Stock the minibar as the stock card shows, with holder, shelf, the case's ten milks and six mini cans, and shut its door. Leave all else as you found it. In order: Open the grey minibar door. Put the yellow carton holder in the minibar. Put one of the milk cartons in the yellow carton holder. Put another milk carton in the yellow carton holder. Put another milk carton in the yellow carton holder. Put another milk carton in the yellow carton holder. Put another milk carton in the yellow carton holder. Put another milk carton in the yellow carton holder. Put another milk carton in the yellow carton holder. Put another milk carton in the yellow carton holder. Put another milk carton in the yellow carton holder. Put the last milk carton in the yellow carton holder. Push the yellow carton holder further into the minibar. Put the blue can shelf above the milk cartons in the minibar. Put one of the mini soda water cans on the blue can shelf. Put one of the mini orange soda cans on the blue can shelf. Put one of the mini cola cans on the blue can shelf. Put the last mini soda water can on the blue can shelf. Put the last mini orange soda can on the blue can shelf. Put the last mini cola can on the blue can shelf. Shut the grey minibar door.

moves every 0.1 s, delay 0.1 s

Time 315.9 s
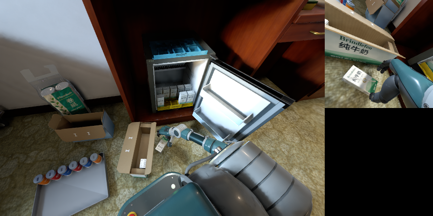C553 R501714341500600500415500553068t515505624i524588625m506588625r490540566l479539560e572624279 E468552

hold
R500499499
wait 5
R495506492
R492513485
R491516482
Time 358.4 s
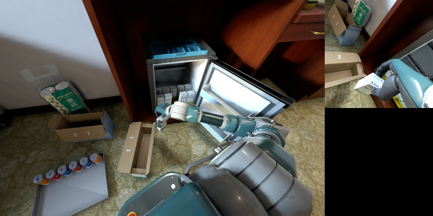C553 R499648348499600510442491581033t515520624i523568625m507568625r490543556l478542551e591599293 E468552

R552496548500528499500
R546497549500525499500
R536498549501521499500
R524501553501513499500
R515502556
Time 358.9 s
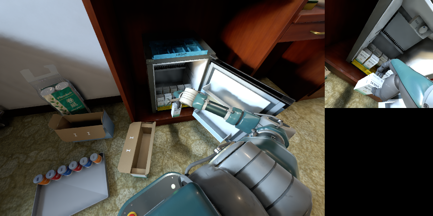C553 R523647374504600509483491598033t515520624i523568625m507568625r490543556l478542551e592596293 E468552

R506502554
R499501547
R496501527
R497499508
hold
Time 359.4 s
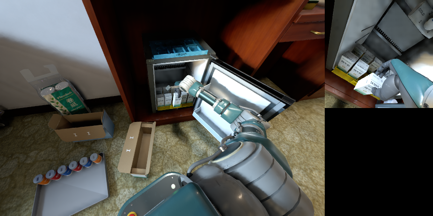C553 R526649396504600509485492599033t515520624i523568625m507568625r490543556l478542551e581601303 E468552

hold
hold
hold
Rt503532490i499487496
hold
hold
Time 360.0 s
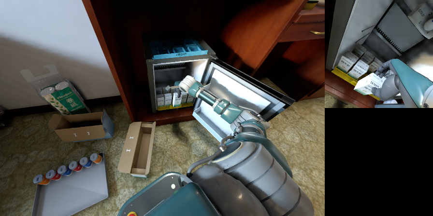C553 R526649396504599509485491598033t515520624i524568625m507568625r490543556l478542551e581601303 E468552

R498498509
R497498519499500500500
R497498523498500500500
R498498522498500501500
R500501519499500502500
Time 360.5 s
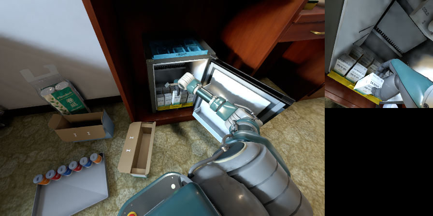C553 R525649403504600507485493599033t515520624i524568625m507568625r490543556l478542551e576602307 E468552

R503505516499500503500
R506511511499500506500
R508514506499501508500
R506511502499501506500
R502506500500500502500
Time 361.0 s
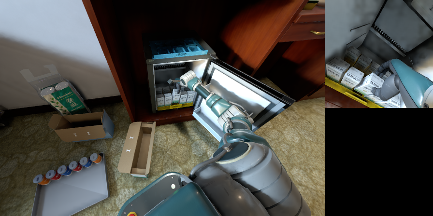C553 R527654410495600504486495599033t515520624i524568625m507568625r490543556l478542551e571603310 E468552

R500503499
R499502499
hold
R500498500
R503498500
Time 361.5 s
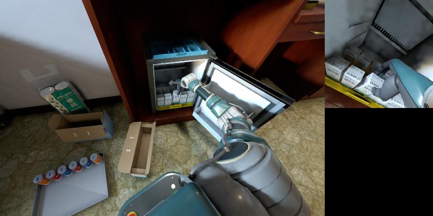C553 R527657410494600504486495599033t515520624i524568625m507568625r490543556l478542551e570604310 E468552

R505498500t504532490
R504498500
hold
R500501499
R498503499500500499500
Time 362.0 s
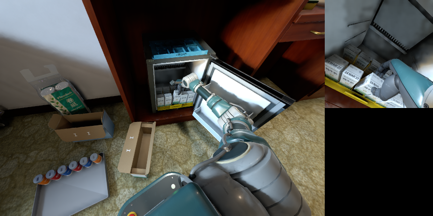C553 R528657411494600504486495599033t516520624i524568625m507568625r490543556l478542551e571603310 E468552

R496504499501500497500
R494503499501500497500
R494502498501500497500
R494501498501500496500
hold
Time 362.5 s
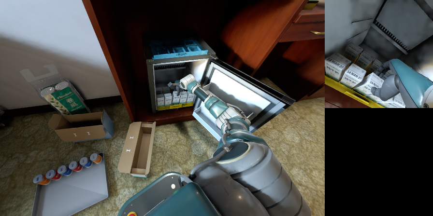C553 R527659410498600505485495599033t516520624i524568625m507568625r490543556l478542551e569605310 E468552

hold
hold
R499498499
R498501499500500499500
R496505499500500497500
R496506499501500497500t501517496i499493498m499491497
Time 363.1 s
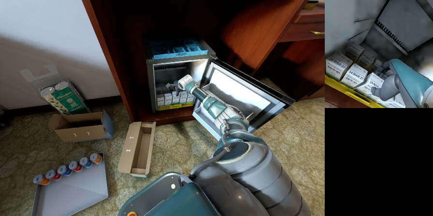C553 R525660410501600505485495599033t516520624i524568625m507568625r490543556l478542551e567605310 E468552

R498502499t501500500i500499500m500499500
Rt500499500i500501500m500501500
Rt500499500i500502500m500502500
Rt500499500i500503500m500503500
R500499499t500498500i500503500m500503500
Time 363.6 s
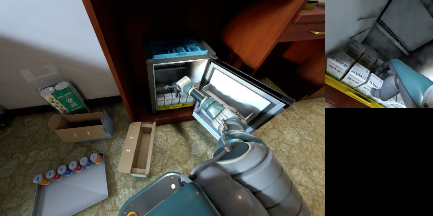C553 R524662410503600506485494599037t517517625i524570625m507569625r490543556l478542551e566606310 E468552

Rt499494500i500508500m500509500r500498503l500499503
Ri500509500m500509500r500497504
Rt499497500r500498507l501498506
Rt499500500l500499504
Ri499501500r501499503l500500503
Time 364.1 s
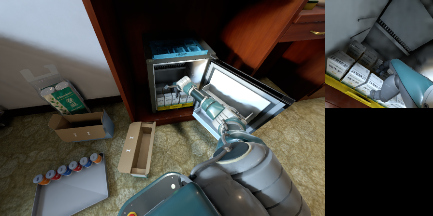C553 R525662410503600506485495599052t516512625i524579625m507579626r490540560l478540554e566606310 E468552

Rr500500502l500500502
Rt500501500r500500502
Rr500500502
Rr500500502l501500501
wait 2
Rl500499501
R500492499
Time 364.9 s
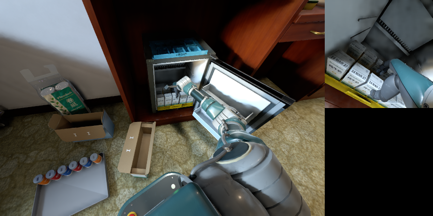C553 R525662410503600506485495599052t515513625i523580625m507580626r490540566l479540559e566606310 E468552

R500480499e506491504
R498475486
R494479461
R497490445
R506501444499500500500
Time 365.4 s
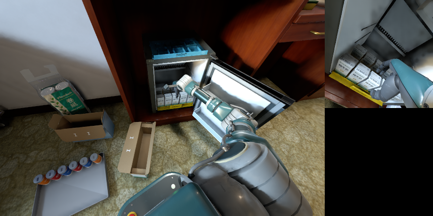C553 R523653399503600507485494599052t515513625i523580625m507580626r490540566l478539560e574604307 E468552

R513514451504502500500t500505500i500495500m500495500
R515526460515505502500
R513531469522506503500t500509500i500491500m500490500e510532442
R512533477524506503500t500510500i500495500m500495500e489550431
R512533482524506503500t500504500i500495500m500494500e472554427
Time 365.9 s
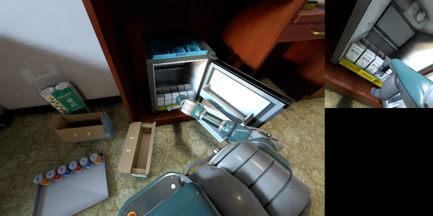C553 R529663379502595530492471595038t515520625i523573625m507573626r490540566l478539560e588608285 E468552

R510529486519505502500t500507500i500492500m500492500
R507521490513504501500t500510500i500489500m500489500
R504514494510503501500t500511497i500496499m500495498r500500499l501500499
R504512494509503501500t500501500i500498500m500498500r501500500l501500500
R504510495509503501500t500502500i500497500m500498500r500500501
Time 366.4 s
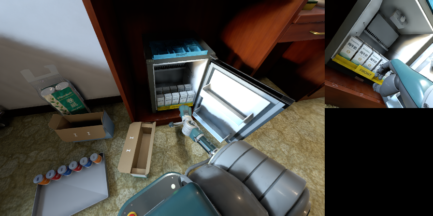C552 R533675374502584555500445584015t516533624i523563625m507562625r490540566l479539559e573628258 E468552

R503510495508502501500t501511497i499492498m499493498r500500499l500500499e460518475
R504510496508502500500t500501500i500498500m500498500r499500500l500500501e458516478
R504511495508503500500t500504498i500498499m500497499l500501500e462512483
R501509496506502500500t499493502i501504501m500502501l500500501e475507491
R499504497t500502500i500499500m500499500e490502497
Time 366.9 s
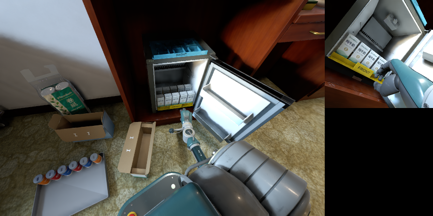C552 R535681372504575566505434575008t516536623i523559625m506559624r490540566l479539559e553637246 E468552

Rt501512497i499495499m500495498r500500497l500500498e498500500
R500499500500500500500t502521492i498490497m499490496l501500497
Rt499496501i501501501m500503501r500500501l501500500
Rr500500502l500500502
Rt499488504l500500502 B498495507
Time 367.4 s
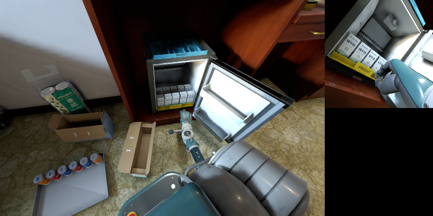C552 R535682372504574567505433574000t516543621i523557624m506556623r490540565l479539558e551637245 E468552

B493482521
Ri500501500 B488467539
B484456552
B483453556
B484457552
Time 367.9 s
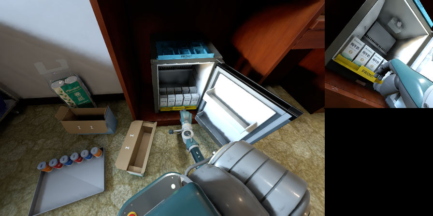C552 R535682372504574567505433574012t515533624i524560625m506560625r490540566l479539560e549637244 E468552

B487467540
B493481522
hold
hold
hold
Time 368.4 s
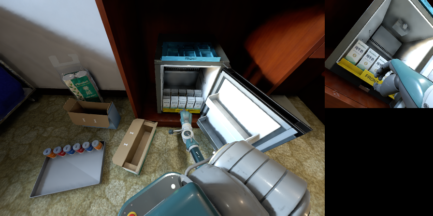C553 R535681372504574567505433574012t515533624i524560625m506560625r490540566l479539560e550637245 E468552

hold
hold
hold
R504508509e516497516
R508517518e524495531
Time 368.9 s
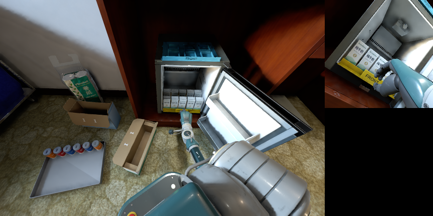C552 R535682372504574567505433574012t515533624i524560625m506560625r490540566l479539560e551637245 E468552

R509517521500499500500e516495532
R505513519e506497526
R502507516
R501502513
R501499514
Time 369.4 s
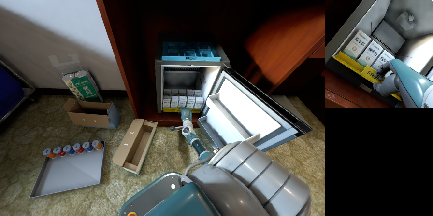C553 R539689382503574567504433574012t515533624i524560625m506560625r490540566l479539560e558635259 E468552

R501500517
R502501522
R501501525i500503501m501507504
R501501526m501508504
R501501526i500504501m501509504
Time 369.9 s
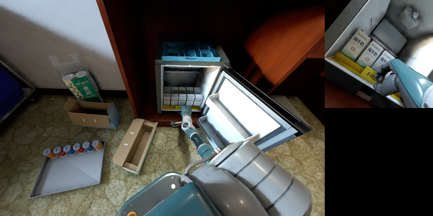C552 R539689392504574567504433574009t515533624i523558625m506556623r490540566l479539560e557634269 E468552

R501501525
R501501525m500509504
R500500525
R500500525m500509503
R501500522
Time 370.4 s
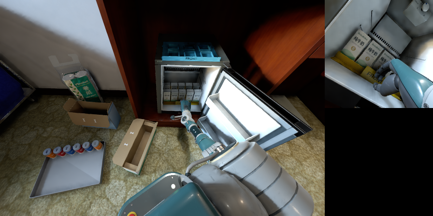C552 R540689405504574567504433574011t515533624i523561626m506559625r490540566l479539560e555631283 E468552

R501500519m501509503
R500499515i500499500
R500499512
R500499510
R501500510499500500500m501511504
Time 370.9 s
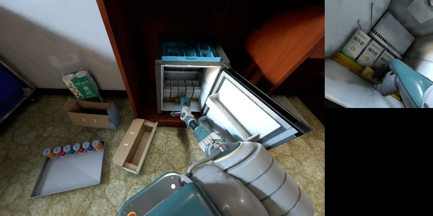C552 R540689412504574568504432574009t515533624i523558625m506556624r490540566l479539560e553627293 E468552

R500501509m501514505
Ri501506501m501517506
R501502506i502507502m501519507
R501502503i502508502m501520507
R500502489i502509503m500522508
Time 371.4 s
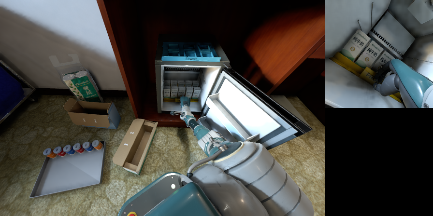C552 R540688413504573568504432573006t515533624i523556624m506553622r490540566l479539560e552626295 E468552

R498501473i501509502m500522507
R493492460i500501500m500514503e505521447
R491484451i499497499m500494498
R491479447m500487496
R491478447m500486496
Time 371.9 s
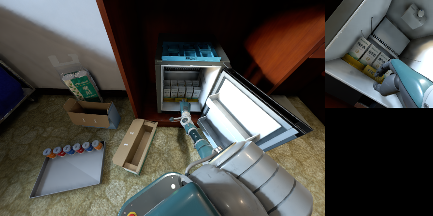C553 R537685394504575567504433574018t515533624i524562626m507572629r490540566l479539560e553634273 E468552

R491478446i500499500e508501444
R491479450i500499500e528491457
R493487468e524492477
R497496488e510497493
hold
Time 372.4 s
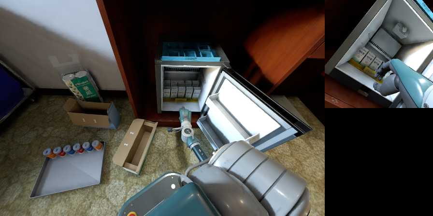C552 R533676372504574567504433574012t515533624i524560625m507561625r490540566l479539560e558635247 E468552

hold
hold
Rt500495501i500507502m500502501r500500501
Rt499482502i500522503m500514502r500498512l501498505
Rt500466501i499534501m499530502r498512541l501500525
Rt500462499i498534498m498535501r496543554l497523546
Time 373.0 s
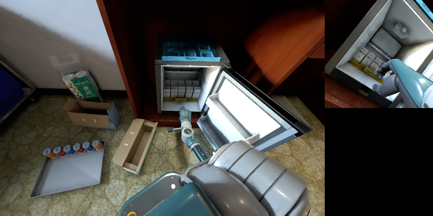C552 R533676372504574567504433574032t515524626i524574628m507568627r490538573l479538562e559635247 E468552

Rt501470496i497524496m498532498r497568541l491557540
Ri498513496m498519497l492563518
Ri499506498r502524501l496541499
Rr501509498l500518494
hold
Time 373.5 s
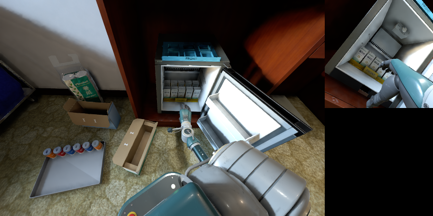C552 R533676372504574567504433574096t515489623i521605624m504606625r487602623l472599605e559635247 E468552

Rl500504498
R499498499
R499494499e500494500
R500487500e499486500
R500479500e500480500
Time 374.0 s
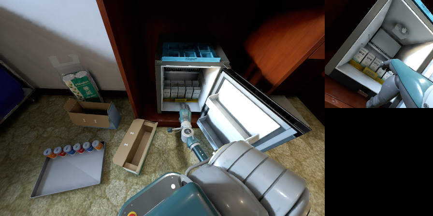C553 R533676372504574567504433574096t515488623i521606624m504606625r487607621l472604602e559636247 E468552

R500473500e502478500
R500473500e502478500
R500477500e501479500
R500479499e500480500
R500480499e500480500
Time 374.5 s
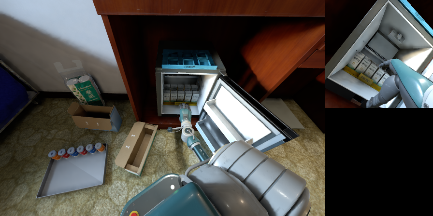C552 R533674372504574567504433574096t515488623i521606624m504606625r487607621l472604602e560636247 E468552

R500480500e499480500
R499482500e498480501
R499488500e497483501
Re498492501
hold
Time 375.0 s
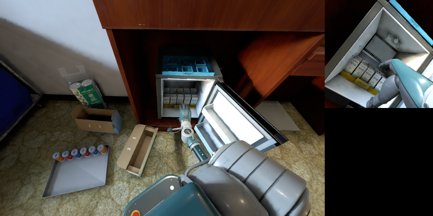C552 R533676372504574567504433574096t515488623i521606624m504606625r487607621l472604602e559635247 E468552

hold
hold
hold
hold
R500495498t500502501i500498501m500499500r500499500
R499471493501500500500t500506502i500494501m500495500r500495500l501497502
